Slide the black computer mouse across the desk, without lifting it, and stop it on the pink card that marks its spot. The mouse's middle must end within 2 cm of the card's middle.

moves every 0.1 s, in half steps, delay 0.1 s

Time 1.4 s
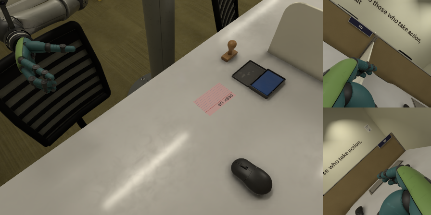C555 R435602353598514484485488402096t515488623i521606624m504606625r487607622l472604602e412623463 L585597424467525409406504535096t515512623i521394624m504394625r487393622l472396602e565616556

hold
Re483494506
Re457484515
Re441476519
R500500500e438472518
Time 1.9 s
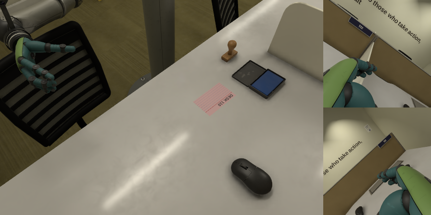C555 R435602353598515484485488402096t515488623i521606624m504606625r487607622l472604602e408621464 L585597424467525409406504535096t515512623i521394624m504394625r487393622l472396602e565616556

Re453476511
hold
hold
hold
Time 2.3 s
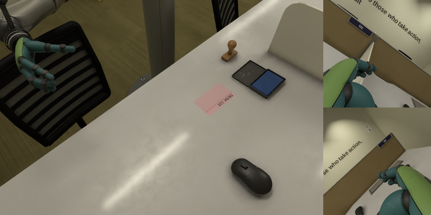C555 R435602353598515484485488402096t515488623i521606624m504606625r487607622l472604602e399617467 L585597424467525409406504535096t515512623i521394624m504394625r487393622l472396602e565616556

Rt505503501i500503499
Rt534524502i501513494m500508499r500503499
Rt557554489i503522488m500522494r499512496l498504497
Rt554581469i505532477m500536486r497525488l494507495
Rt518590453i505526479m500533484r496528483l491513489
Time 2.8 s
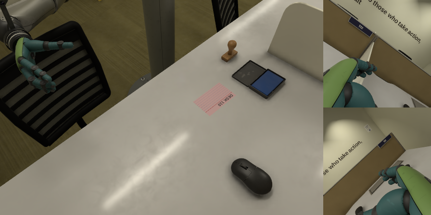C555 R435602353598514484485488402096t534499625i522612621m504610625r487608621l472604602e399617467 L585597424467525409406504535096t515512623i521394624m504394625r487393622l472396602e565616556

Rt487569460i503515486m501522486l490516486
Rt477538478i501506493m501512489r498510492l493512489
Ri500504495m500507493r499508492
Rt492505498r499507493l499503497
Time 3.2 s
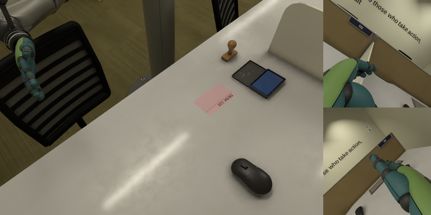C555 R435602353598514484485488402029t564599576i526638603m504649607r483638604l462619591e399617467 L585597424467525409406504535096t515512623i521394624m504394625r487393622l472396602e565616556

R512504497499500503500t496502499l500500499
R530510491496498509500
R554518485495494518500
R576526478493492526500l499504495
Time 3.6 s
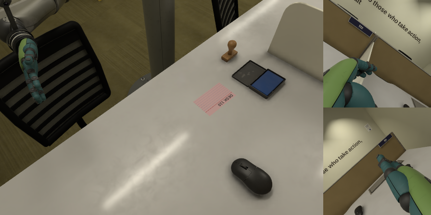C555 R438603352597517484486487402027t555604574i526639602m504654602r483645597l461619590e399617466 L585597424467525409406504535096t515512623i521394624m504394625r487393622l472396602e565616556

R588532475491492531500
R594532473490494532500
R596532472490492532500
R593532475490492532500
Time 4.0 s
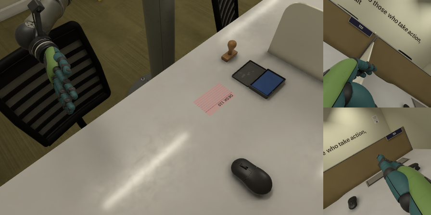C555 R456610347592537488496478402027t555604574i526639602m504654602r482645597l461620589e401617458 L585597424467525409406504535096t515512623i521394624m504394625r487393622l472396602e565617556

R593534475490494532500
R594534473490494532500
R597536474491492531500
R593536475491492531500
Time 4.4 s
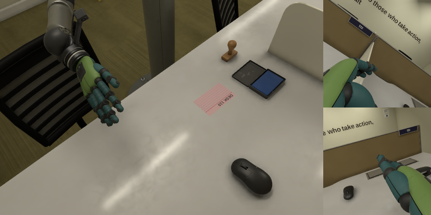C555 R476619341581557490508472404027t555604574i526639602m504654602r482645597l461620588e406617447 L585597424467525409406504535096t515512623i521394624m504394625r487393622l472396602e565617556

R593534475490492532500
R594536476490492532500
R595538475490492532500
R594538476491494531500
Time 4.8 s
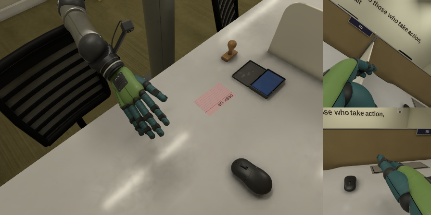C555 R496627336566575490522469408027t555604574i526639602m504654602r482645597l461620588e419617436 L585597424467525409406504535096t515512623i521394624m504394625r487393622l472396602e565617556

R594538476491494531500
R594538476490492532500
R595540475490492532500
R597542477490492532500e575468450
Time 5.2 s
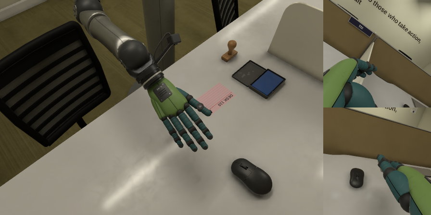C555 R514635331550586488533469411027t555604574i526639602m504654602r482645597l461620588e436615426 L585597424467525409406504535096t515512623i521394624m504394625r487393622l472396602e565617556

R598542479490492532500e565454442
R589542477489492531500e578452451
R577538480491494527500e587456469
R558530487494496520500
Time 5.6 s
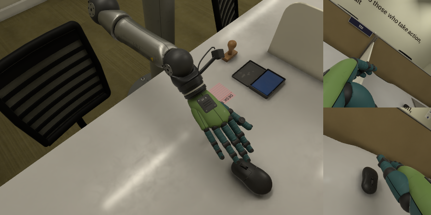C555 R536646325525595483548473416027t555604574i526639602m504654602r482645597l461620588e453606415 L585597424467525409406504535096t515512623i521394624m504394625r487393622l472396602e565617556

R532518494496498509500
R512508497
R502502499500500500500
hold
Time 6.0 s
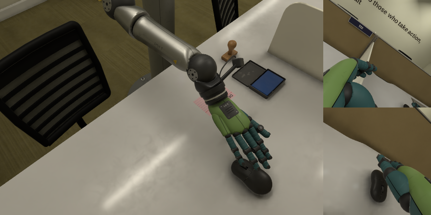C555 R544650323516597481552475418027t555604574i526639602m504654602r482645597l461620588e464601412 L585597424467525409406504535096t515512623i521394624m504394625r487393622l472396602e565617556

hold
R510504489
R517510482
R518528484
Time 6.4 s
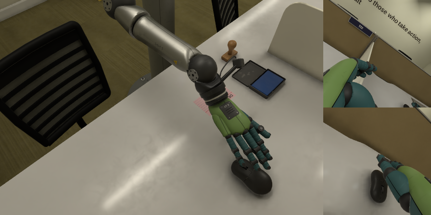C555 R545650322516597481552475418027t555604574i526639602m504654602r482645597l461620588e465600412 L585597424467525409406504535096t515512623i521394624m504394625r487393622l472396602e565616556

R510548489
R507556496
R503550501
R500538500
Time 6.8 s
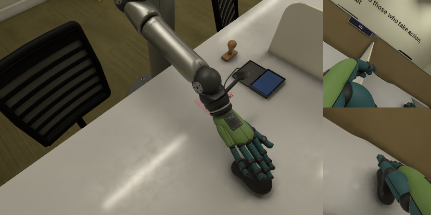C555 R548659319517597481552475418027t555604574i526639602m504654602r482645597l461620588e474593410 L585597424467525409406504535096t515512623i521394624m504394625r487393622l472396602e565617556

R499524498
R500512500
Rm500501499
Rm500501499r500499501
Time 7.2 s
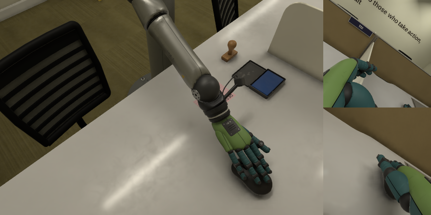C555 R548665319517597480552474419028t555604574i526639602m504655601r482646597l461620588e481587409 L585597424467525409406504535096t515512623i521394624m504394625r487393622l472396602e565617556

R498502501501500502500
Rm501499501
Ri501503496m500499501
Rm500499501r500498502
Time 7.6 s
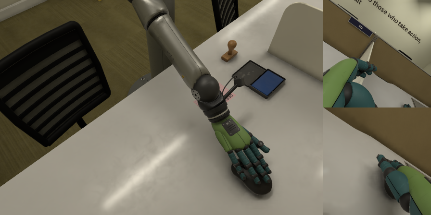C555 R547665319516597480552474419029t555604574i526640602m504656599r482646596l461620588e481587409 L585597424467525409406504535096t515512623i521394624m504394625r487393622l472396602e565616556

R494500502i501504495m500499501
R489502509i500504496m500498502r500498503e450540503
R483504525r500498503e425552505
R477506538i500503496m500497503
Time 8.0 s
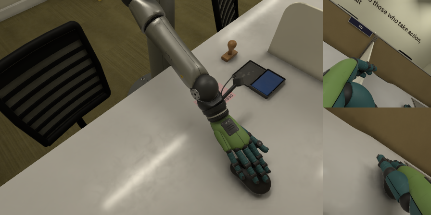C555 R546665320516597480552474419029t555604574i527641600m504655600r482645597l461621588e476592409 L585597424467525409406504535096t515512623i521394624m504394625r487393622l472396602e565616556

R468504546i500502497r500498502
R458504550i500501499
R455504552m500497503r500498502
R457502551i500499501m500497504
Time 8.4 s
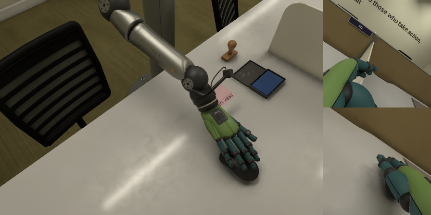C555 R540665329516597480552474419030t555604574i527644596m505654600r482645597l461621588e458605414 L585597424467525409406504535096t515512623i521394624m504394625r487393622l472396602e565616556

R466502540i500500499m499497504r500498503
R478502526i500501499m499496504
R489490512i501500500m499497504
R497478502i500499501r500497503
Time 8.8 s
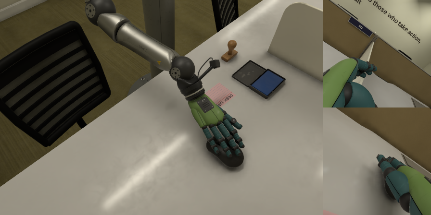C555 R533665337517597480552474419030t555604574i527644596m505654601r482645597l461621588e446611420 L585597424467525409406504535096t515512623i521394624m504394625r487393622l472396602e565616556

R498470497502506496500m499498502r500500499
R498468497502512492500m500501499
R497474499501520487500m500502497r500502497
R498478497501528483500
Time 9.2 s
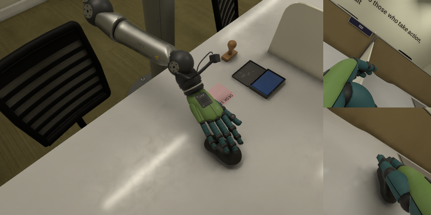C555 R532659338518596480548474416028t555604574i527643597m504651605r482643599l461621588e444612421 L585597424467525409406504535096t515512623i521394624m504394625r487393622l472396602e565616556

R496482498500530481500e515520531
R495482496500530481500e514516529
R493482497501530483500e513514525
R496482498501530483500e511508517
